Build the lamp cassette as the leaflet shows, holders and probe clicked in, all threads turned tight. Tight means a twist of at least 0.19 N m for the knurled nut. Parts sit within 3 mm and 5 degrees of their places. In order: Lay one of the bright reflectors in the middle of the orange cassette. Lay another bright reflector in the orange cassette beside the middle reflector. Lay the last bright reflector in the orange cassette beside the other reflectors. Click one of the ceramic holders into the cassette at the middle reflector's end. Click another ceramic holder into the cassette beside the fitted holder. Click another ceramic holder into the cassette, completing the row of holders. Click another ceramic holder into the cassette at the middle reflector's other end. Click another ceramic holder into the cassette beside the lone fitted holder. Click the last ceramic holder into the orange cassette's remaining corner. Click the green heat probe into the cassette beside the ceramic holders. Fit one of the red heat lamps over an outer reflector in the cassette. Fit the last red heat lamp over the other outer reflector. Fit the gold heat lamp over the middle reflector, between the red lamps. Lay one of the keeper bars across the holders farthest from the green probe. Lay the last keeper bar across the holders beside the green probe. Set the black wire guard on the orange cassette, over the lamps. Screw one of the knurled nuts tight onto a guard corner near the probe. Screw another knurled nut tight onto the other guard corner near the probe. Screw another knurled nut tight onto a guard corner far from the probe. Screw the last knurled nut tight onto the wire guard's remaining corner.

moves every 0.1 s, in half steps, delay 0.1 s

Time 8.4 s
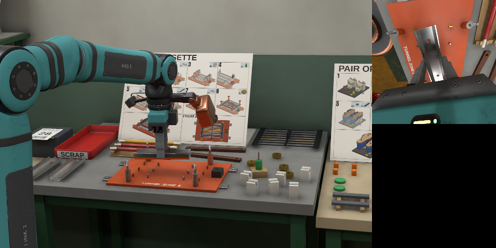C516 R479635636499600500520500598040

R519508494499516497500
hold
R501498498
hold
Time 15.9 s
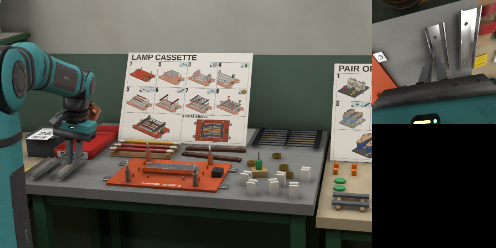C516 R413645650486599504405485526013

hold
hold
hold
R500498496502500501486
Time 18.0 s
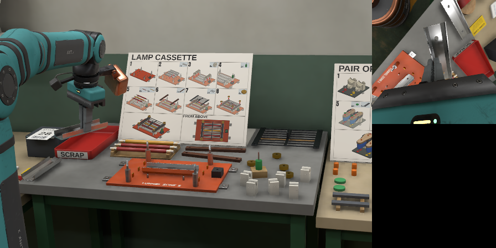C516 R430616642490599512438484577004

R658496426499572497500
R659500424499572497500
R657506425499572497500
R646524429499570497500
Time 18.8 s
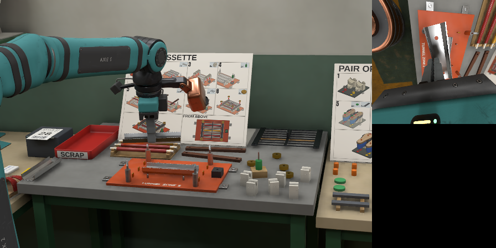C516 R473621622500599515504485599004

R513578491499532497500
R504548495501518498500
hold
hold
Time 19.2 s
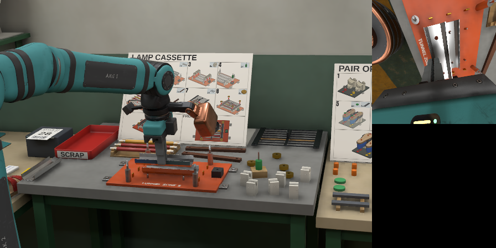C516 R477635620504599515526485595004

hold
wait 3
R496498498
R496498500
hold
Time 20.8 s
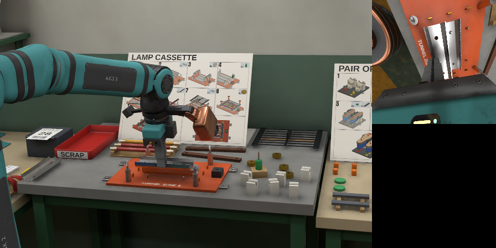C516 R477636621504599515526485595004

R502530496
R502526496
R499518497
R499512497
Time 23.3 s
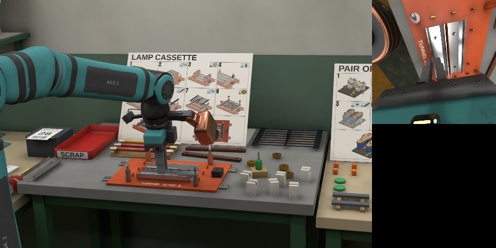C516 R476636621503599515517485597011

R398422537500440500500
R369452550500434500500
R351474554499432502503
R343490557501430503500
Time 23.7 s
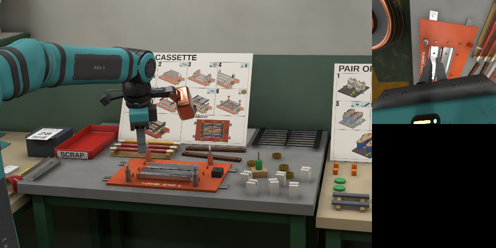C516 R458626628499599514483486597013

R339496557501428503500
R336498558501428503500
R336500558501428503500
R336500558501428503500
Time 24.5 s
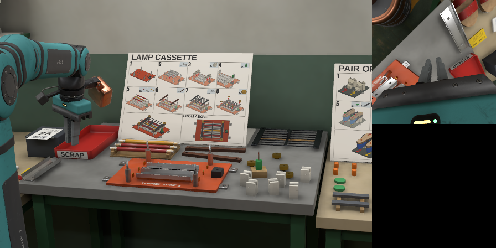C516 R411626645489599509422486561014

R393558537501442503500
R431568522501456503500
R462564510499468502500
R486542502
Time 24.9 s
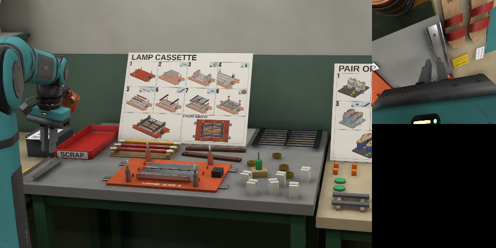C516 R395636652486599505407486533014

R496522500
hold
hold
R499498497502500501500
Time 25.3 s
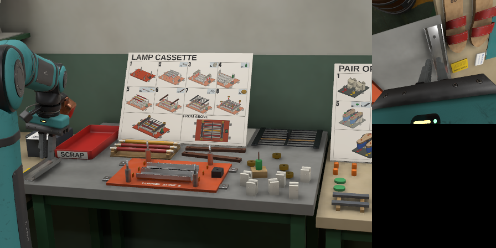C516 R394639652486599504406485529014

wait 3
R501498498
hold
R504498497
hold
hold
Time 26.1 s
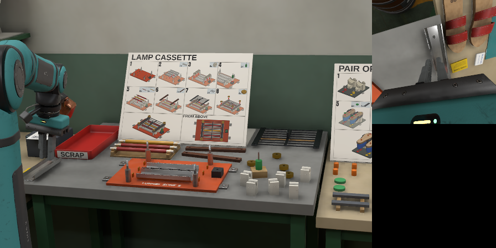C516 R394639652486599505406485529014

hold
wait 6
R499510497
R498524499
R498534499
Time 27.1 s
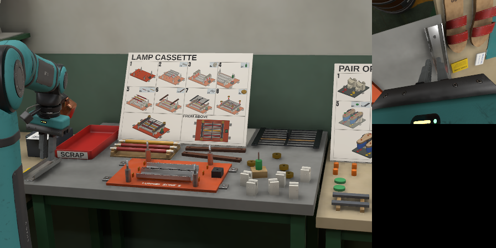C516 R394640652486599505406485529014

R501534498
R501526498
R502520496
hold
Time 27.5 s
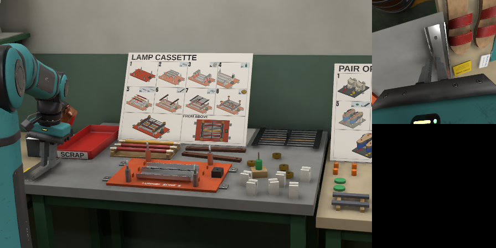C516 R394645652486599505406485529014

hold
R501500498
R501498498500500500486
hold
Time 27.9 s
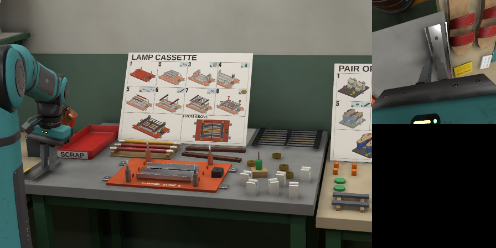C516 R394647652486599505406485529014

hold
hold
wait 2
R501478498500492500500
R504456497500482500500
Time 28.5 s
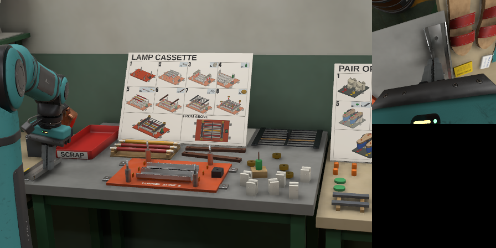C516 R394647652486599504406485529004

R521428497500462500500
R545414495500444500500
R576422495500432500500
R600440495500424500500
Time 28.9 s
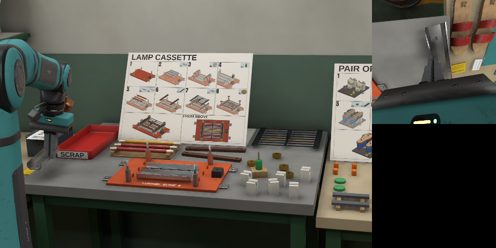C516 R399635652485599501401485504004

R618466495500422500500
R628482498500422500500
R631492497498422499500
R632496498498422499500
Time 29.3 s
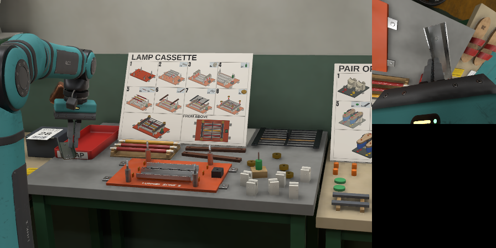C516 R418631652486599495409485462004

R633498496498420499500
R633498496498420499500
R635498497500420500500
R634498498498420499500
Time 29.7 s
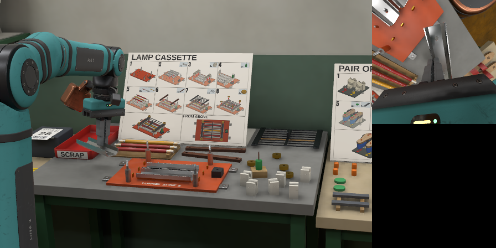C516 R439631651489599489433485427004

R634498498501420498500
R636498499499424497500
R641500498499444497500
R648500498499466497500
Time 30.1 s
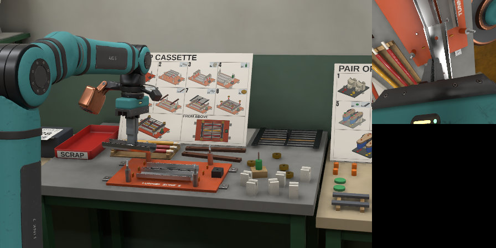C516 R460630651495599486468485406004

R645508499
R633514500
R600526500
R567532499
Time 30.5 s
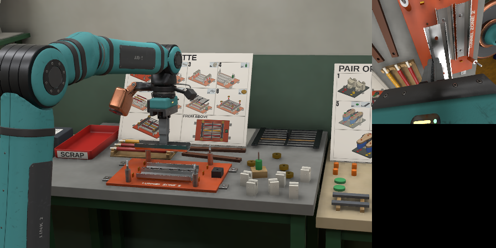C516 R482632651496599485474485405004

R534526499
hold
hold
hold
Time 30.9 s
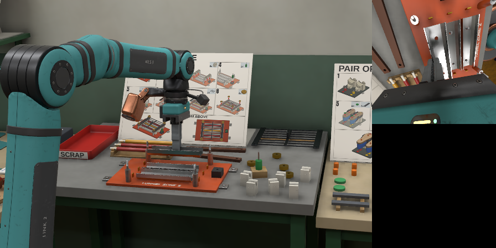C516 R486636651497599485474485405004

hold
hold
R498498499
hold
R496498498
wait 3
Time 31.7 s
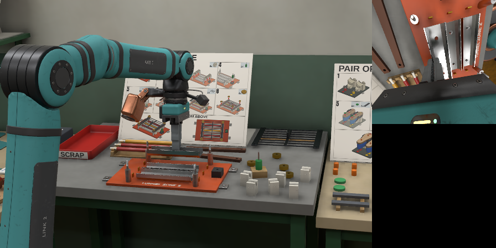C516 R486636652497599485474485405004

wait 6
R501510498
R501522498
R501530498
R501526498
R498518499
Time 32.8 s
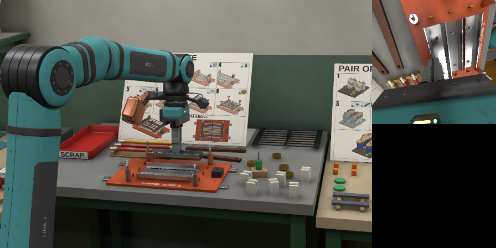C516 R486639652497599485474485405004

R498512499
R498510499
R499510497
R501512498
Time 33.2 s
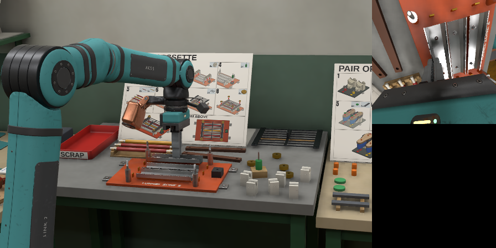C516 R486642652497599485474485405004

R501516498
hold
hold
R499502497
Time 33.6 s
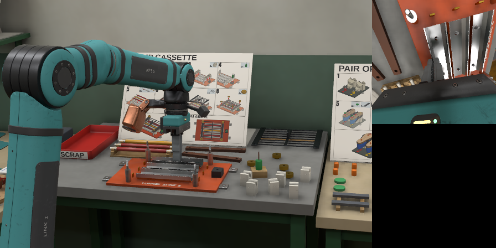C516 R486645652496599485474485405004

hold
hold
R499502497500500500510
R499502497500500500507
hold
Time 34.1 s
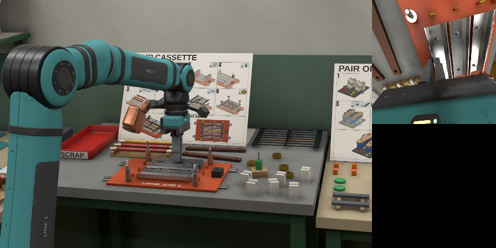C516 R486645652496599485474485405011

hold
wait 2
R501476498500502500500
R504456495502504501505
R519434483504506500500
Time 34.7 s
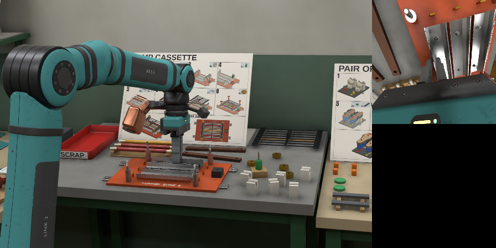C516 R486644651496599485474485405011

R542426465505510498506
R573438437508514497500
R601456416509516495506
R620476400511518496500
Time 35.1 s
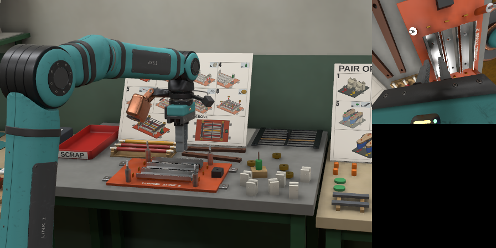C516 R493634646496599489468488406028

R628488393511518496506
R628494391512520495500
R628498391510520494503
R620502400508518493500
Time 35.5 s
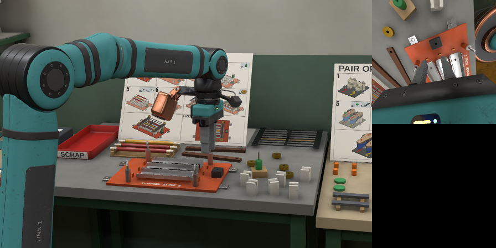C516 R513632630497600495459495409037

R605506411507516495500
R579512434504512495500
R551516454
R527514476502504496500
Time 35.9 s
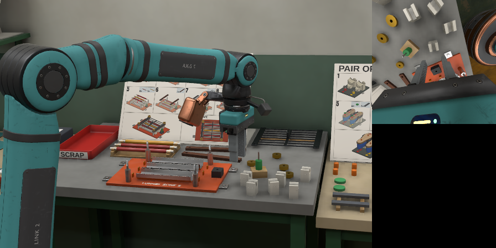C516 R529633616499600500451499413037

hold
hold
hold
hold
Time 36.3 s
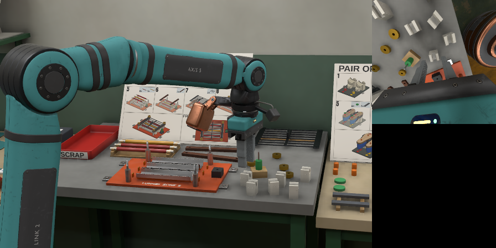C516 R531635614500600500450500413037

hold
hold
R496498500
hold
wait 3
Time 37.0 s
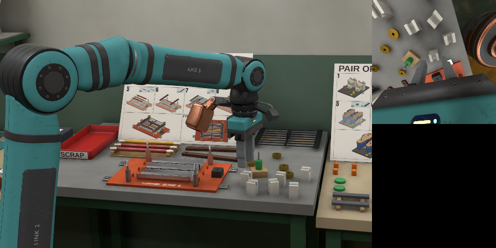C516 R531635614500600500450500413037

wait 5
R498514499
R498532499
R498546499
R498548499
R498540499
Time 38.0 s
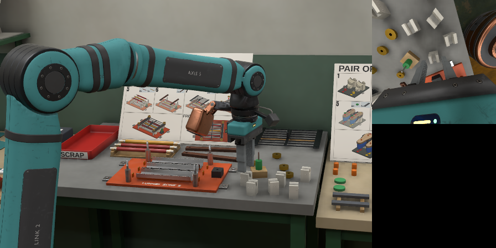C516 R531640614500600500450500413037

R498530499
R498516499
hold
hold
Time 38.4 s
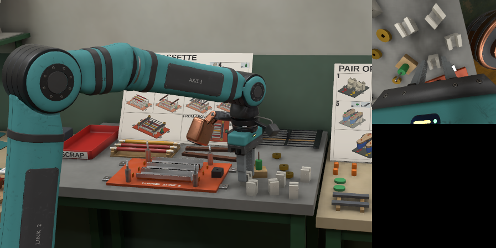C516 R531645614500600500450500413037

hold
R498498499500500500463
hold
hold
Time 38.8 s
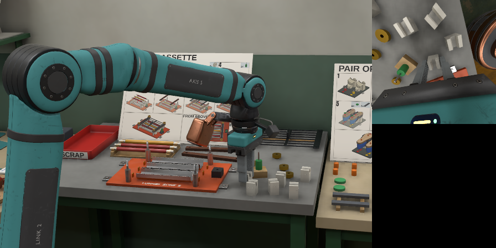C516 R531645614500600500450500413025

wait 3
R496478498500498500500
R493456501500496500500
R477428511500488500500
R455416525500482500500
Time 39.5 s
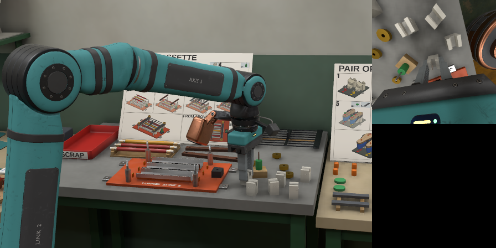C516 R531643614500600500451500413025

R421428544500476500500
R392450558500474500500
R379476566500474500500
R383494563500474500500
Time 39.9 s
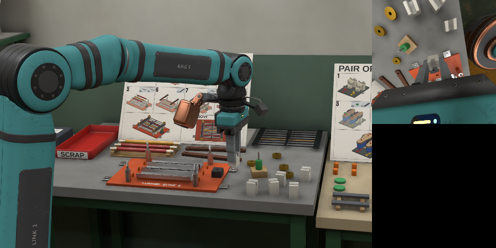C516 R521632620500600500461500408025

R408508548500480500500
R435516533502486501500
R464516518
hold
